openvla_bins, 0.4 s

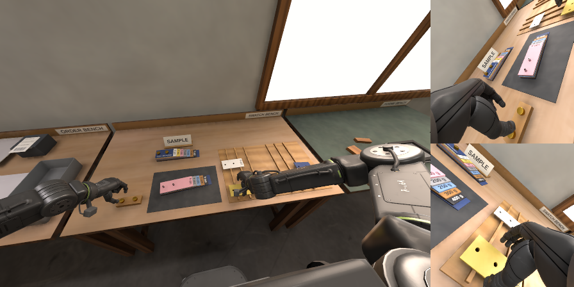R 116 189 637, -4 71 70, -13 -70 70, 62, tips 12 2 104, 18 77 105, 3 76 105, -11 77 103, -24 78 90. L -361 200 550, 0 71 70, -35 66 -66, 17, tips 13 -19 104, 13 -60 105, 5 -37 63, -8 -34 56, -18 -33 51. Base. Camera 625, 0 -71 -70

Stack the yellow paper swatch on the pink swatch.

128 139 138 128 128 128 196 128 128 128 128 128 128 128 128 128 128 128 128 128 128 128 128 128 128 128 128 128 52 128 128 128 128 128 128 128 128 128 128 128 128 128 128 128 128 128 128
